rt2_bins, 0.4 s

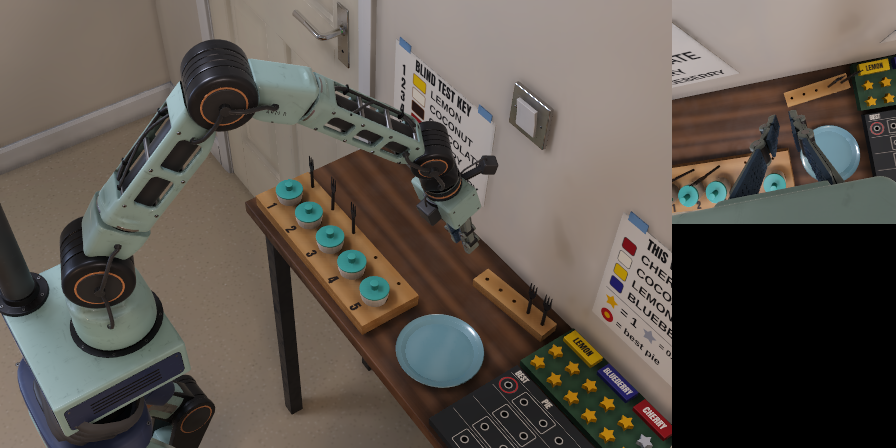R 611 -171 974, 34 1 -94, 6 -100 1, 20. Base. Camera -136 -929 2164, 36 57 -74, 83 -56 -2

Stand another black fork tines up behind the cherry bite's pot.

0 158 65 116 129 128 134 217 128 128 128
